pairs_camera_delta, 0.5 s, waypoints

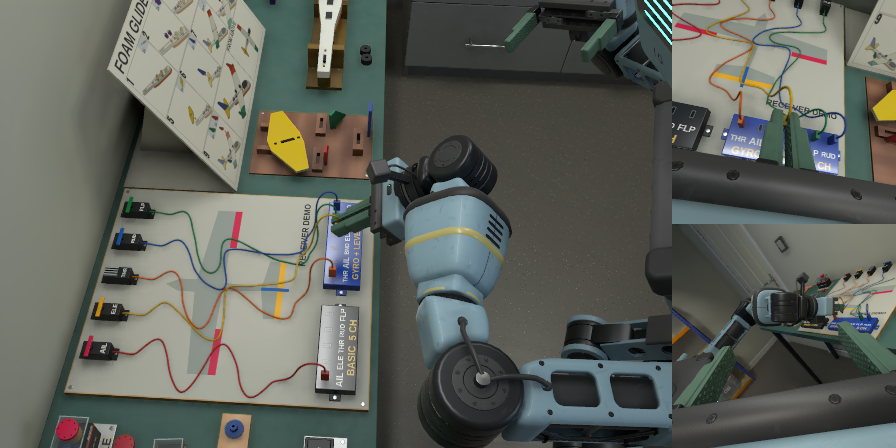R 303 -253 990, -63 68 -38, -70 -27 66, 110. L 8 2 1025, -76 35 55, 5 -81 59, 5. Camera 914, 1 -58 -81

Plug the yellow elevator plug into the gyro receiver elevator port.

R: position x=+0 y=+0 z=+0 | L: position x=-6 y=-3 z=+40 rotation rx=+0.4 ry=+0.3 rz=+0.2 grip=-5
